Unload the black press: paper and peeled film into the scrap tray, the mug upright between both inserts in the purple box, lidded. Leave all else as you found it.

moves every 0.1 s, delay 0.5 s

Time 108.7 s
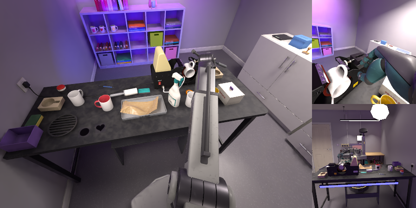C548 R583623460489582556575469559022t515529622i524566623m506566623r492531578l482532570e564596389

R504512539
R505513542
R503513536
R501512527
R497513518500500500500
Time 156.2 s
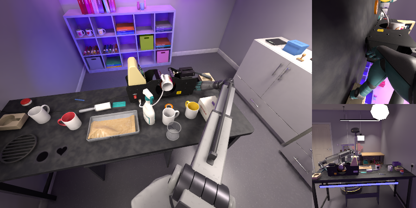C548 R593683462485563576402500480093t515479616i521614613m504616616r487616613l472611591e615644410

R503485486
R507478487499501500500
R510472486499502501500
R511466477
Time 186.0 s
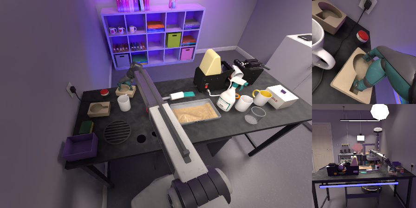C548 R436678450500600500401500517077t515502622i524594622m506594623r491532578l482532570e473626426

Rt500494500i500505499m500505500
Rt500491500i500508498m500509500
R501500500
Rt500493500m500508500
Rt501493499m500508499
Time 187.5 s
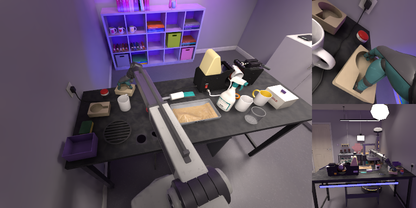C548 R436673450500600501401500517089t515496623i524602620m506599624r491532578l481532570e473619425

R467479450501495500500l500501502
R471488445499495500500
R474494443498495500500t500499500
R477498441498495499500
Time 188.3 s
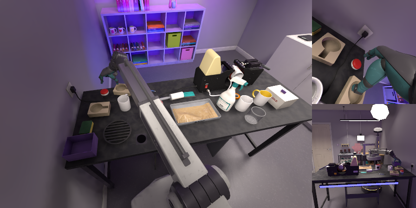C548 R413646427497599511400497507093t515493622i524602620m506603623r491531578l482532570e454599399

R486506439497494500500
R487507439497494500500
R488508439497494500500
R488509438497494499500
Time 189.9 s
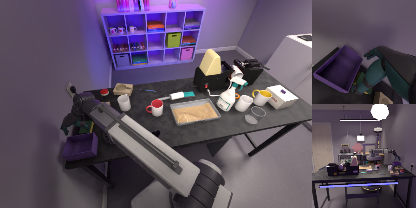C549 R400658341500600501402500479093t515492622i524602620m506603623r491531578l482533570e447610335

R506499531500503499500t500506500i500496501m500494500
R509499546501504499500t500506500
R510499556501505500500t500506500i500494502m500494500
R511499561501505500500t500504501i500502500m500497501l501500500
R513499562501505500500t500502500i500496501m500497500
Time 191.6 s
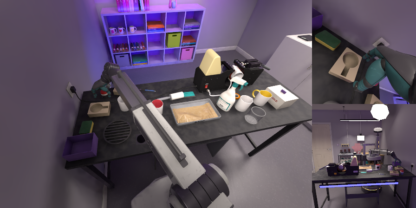C548 R410655414499600502400499500078t515501622i523594622m506594623r491531578l482532570e453607398

R524516537500503499500
R518513526500503499500
R510507514
hold
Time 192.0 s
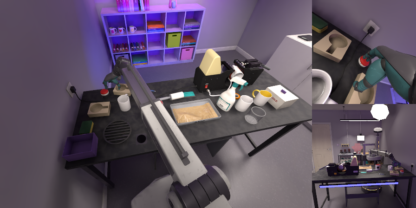C548 R422660438498600501400498508078t515501622i524594622m506594623r491531578l482532570e463611418

hold
hold
hold
R499511502
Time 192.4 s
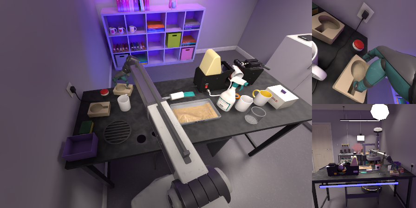C548 R431666452500600500401500513078t515501622i523594622m506594623r491531578l482532570e469616429

R497523504
R497525504
R498521502
R500518501
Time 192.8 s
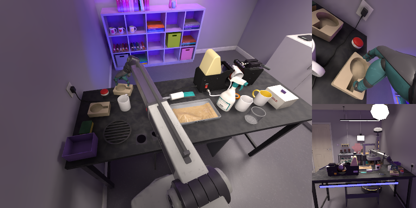C548 R431666452500600500401500513078t515501622i524594622m506594623r491531578l482532570e469616429

R501517500
R501510500
R500503501
hold
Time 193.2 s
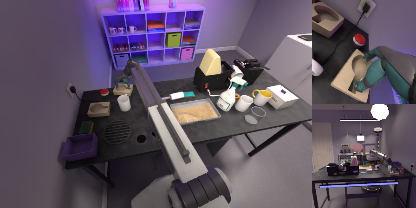C548 R430675453500600500401500513078t515501622i524594622m506594623r491531578l482532570e468624430

hold
hold
hold
R501500500t499497500i500504499m500505500
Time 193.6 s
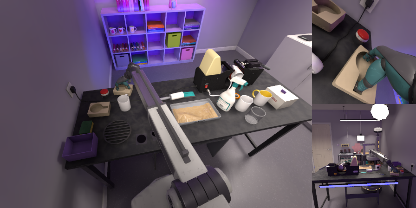C548 R430680453500600500401500513078t515501622i524594622m506594623r491531578l482532570e468628430

Rt499492500i500507498m500509500
Rt500488500i500508498m500513500
Rt500488499m500513499
Rt500489498m500513498
Rt501489498m500512498
Rt501488497m500513498
Rm499513497
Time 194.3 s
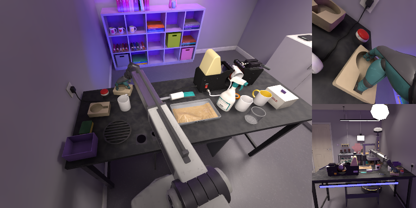C548 R430680453500600500401500513087t514497623i524600620m506598624r491531578l482532570e468628430

Rt502492497m500510497
Rt501502500i500497501m500502499r500500498l500500499
R500498500t501508500i500495501m500499499r500499496l501499496
R501491500t501510501i500494502m500497500
R501484499t501506500i500498501m500497500r500499496l502499496
R501480498t500490498i500505498m500504499r500501503l500501504
R501481498m500506499r500501503l500500504
R501489499
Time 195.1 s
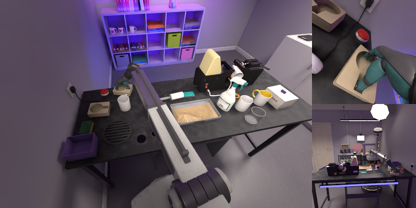C548 R430680453500600500401500513089t514496624i523600620m507600624r491531577l482532569e468628430

R501496500l500501502
hold
Rt500502500i500498501m500498500
Rt500505500i500496501m500496500
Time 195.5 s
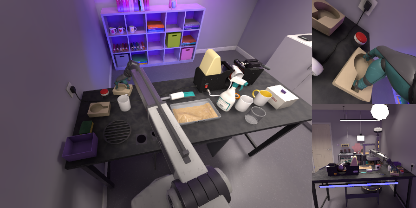C548 R430674453500600501401500513087t515498623i523599620m507600624r492531576l482532568e468621429

Ri500496501m500496500
Rt500505500i500497501m500496500
Rt500504500i501500500m500496500
Ri500499500m500496500
Ri500497501
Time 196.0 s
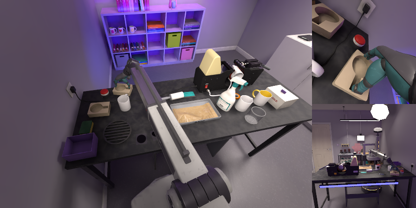C548 R430672452500600500401500513092t515494622i523600620m507602623r492531578l482532570e468621429

Rt500507501m500498500
Rt501500500i500504499m500500499
Rt500499500i500502500m500499500
Ri500499500m500501500
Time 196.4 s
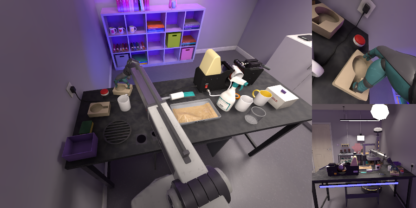C548 R430672452500600500401500513083t515499622i524598621m506597623r492531578l482532570e468621429

Rm500500501
R500501501
R500504502m500499500
R499507503499499500500
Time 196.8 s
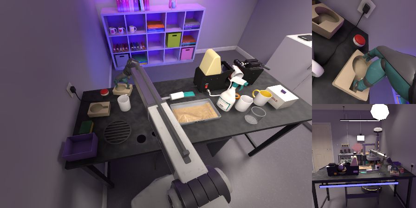C548 R430672452500600500401500513081t515501622i524598621m506595623r492531578l482532570e468621429

R500509503
R500511502500500500500
R501511500
R501509500
R501505500
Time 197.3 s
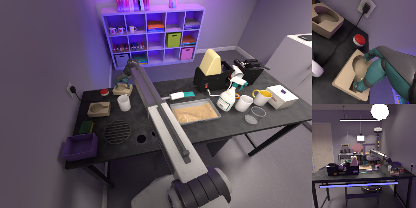C548 R430673453500600500401500512080t515500622i524595621m506595623r492531578l482532570e468622430

hold
hold
Rt500501500i500499501
Rt500498500i500502500m500503500
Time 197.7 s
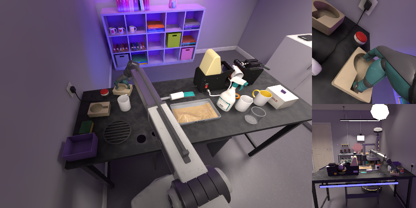C548 R430678453500600500401500512080t515500622i524595621m506595623r492531578l482532570e468626430

Rt500494500i500505499m500507500
Rt500492500i500507498m500508500
Rm500506500
hold
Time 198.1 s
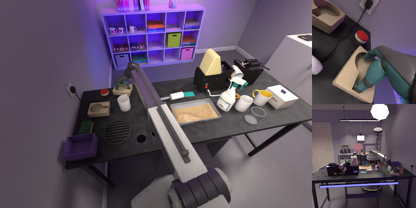C548 R430678453500600500401500512080t515500622i524595622m506595623r492531578l482532570e468626430

Rt500497499
Rt500496499m500504499
hold
Rt500495499
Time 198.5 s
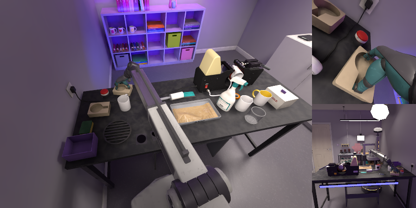C548 R430678453500600500401500512092t515494623i524601620m506601623r492531578l482532570e468626430

Rt501494499m500505499
Rt500498500i500503499m500503500
Rt500497500i501507497m500505500
Rt500496500i501510496m500507500
Rt499494498i502512495m500508499
Ri502512495
Rt500493497i501509496m500504498
Ri501507497m500502498
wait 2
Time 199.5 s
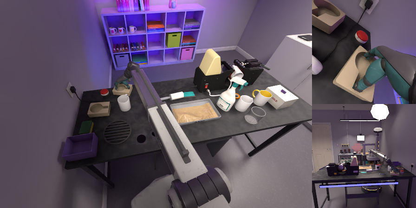C548 R430678453500600500401500512093t515497624i524605619m507605624r492531578l482532570e468626430

Rt499489499i500499501m499497502
Ri499497501m499495502
Rt498488498i499496501m499494502
Ri499499500m499497501
Rt499497499i500502500m500502500
Rt501501499i500501500m500507498
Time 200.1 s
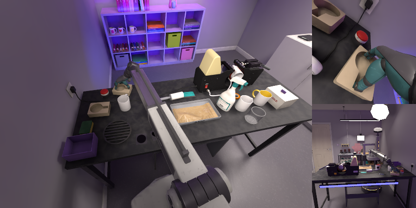C548 R430678453500600500401500512092t515499623i524605618m507605622r492531578l482532570e467626430

hold
hold
Ri501504498m501505498
Rt500496499m501506498
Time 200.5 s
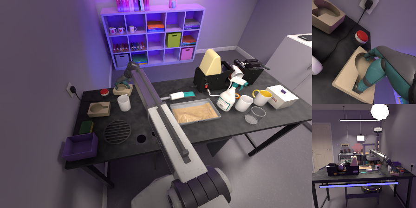C548 R430678453500600500401500512093t513491623i523600620m506598625r492531578l482532570e468626430

Rt500498500i500501500m500503500
Rt500499500i499496502m499499501
Rm499500501
Rt500498500i499500500
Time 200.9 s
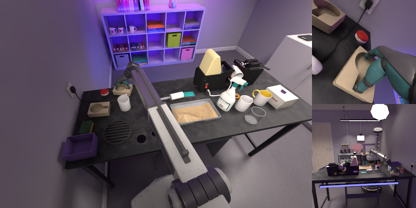C548 R430678453500600500401500512092t514495623i523602620m506602623r492531578l482532570e468626430

Ri500503499
hold
hold
Rt500498500
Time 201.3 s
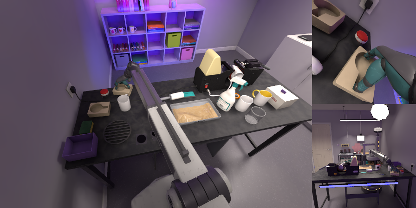C548 R430678453500600500401500512091t514495623i523600620m506602624r492531578l482532570e468626430

Rt500498499
R500499501t500497499m500501499
R500498501
R501497500
R501496500t500497499
R501496500
Rt500496499m500502500
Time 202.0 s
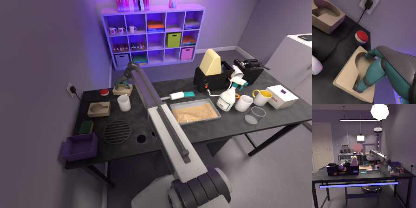C548 R430678453500600500401500512093t514494623i523602620m506602624r492531578l482532570e468626430

hold
hold
R501492500i501502499
R501485499m500503500
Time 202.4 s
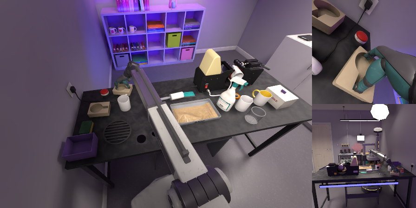C548 R430677453500600500401500512093t514494623i523602620m506602623r492531578l482532570e468625430

R501482498
R501484499t500496499
R501489500t500495499
Ri501503499m499503499
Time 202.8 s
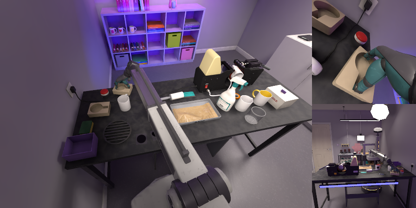C548 R430677453500600500401500512093t514494623i523602620m506602624r492531578l482532570e468624430

Rm499504499
R500500500
hold
hold
